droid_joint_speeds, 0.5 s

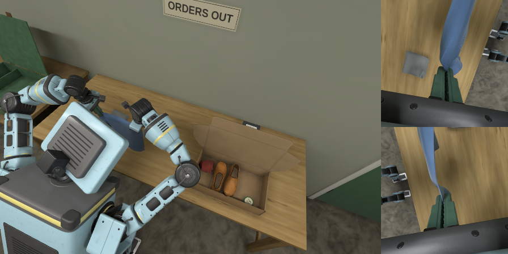R joints 152 37 -80 99 116 -92 -22, 476 -114 331, 17 31 -94, 98 0 18, 2. L joints 157 32 -86 96 115 -99 -22, 479 116 324, 17 -10 -98, -99 0 -17, 3. Torso joints 319. Base. Camera 37 -506 1071, 58 17 -79, 36 -93 6

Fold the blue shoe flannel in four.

[0.00, 0.01, 0.00, 0.01, 0.00, 0.00, 0.00, 1.00, 0.00, 0.00, 0.00, 0.00, 0.00, 0.00, 0.01, 1.00, 0.000, 0.000, 0.001, -0.002]
